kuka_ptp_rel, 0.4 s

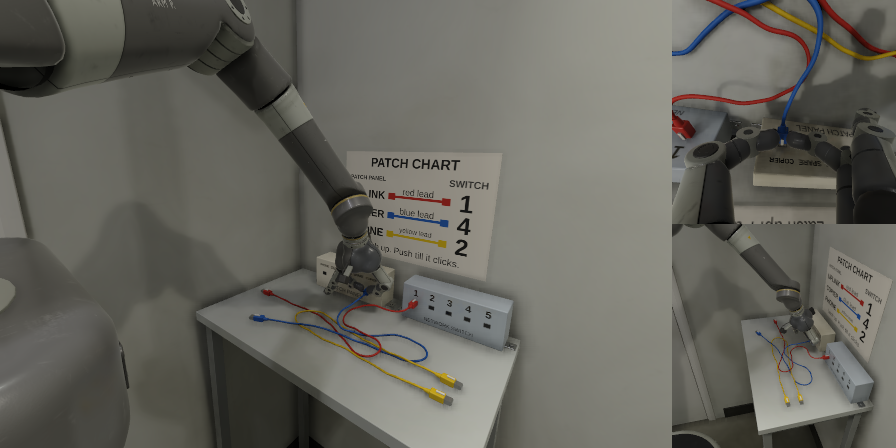R joints -35 64 -29 86 -101 -24 45, 764 187 57, 42 10 -90, -19 98 2, 7, tips 0 -18 159, 30 101 174, 0 13 160, -30 94 176. Torso joints 912. Camera 126 -241 421, 75 62 -23, 64 -77 1

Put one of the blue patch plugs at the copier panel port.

PTP_REL {A1 0.04, A2 0.54, A3 -0.47, A4 -1.15, A5 -0.60, A6 -0.89, A7 1.40}
GRIP(0.0)
SET_thumb({thumb_x 0.0, thumb_y 4.9, thumb_z -2.8})
SET_middle({middle_x 0.0, middle_y -7.2, middle_z -4.4})
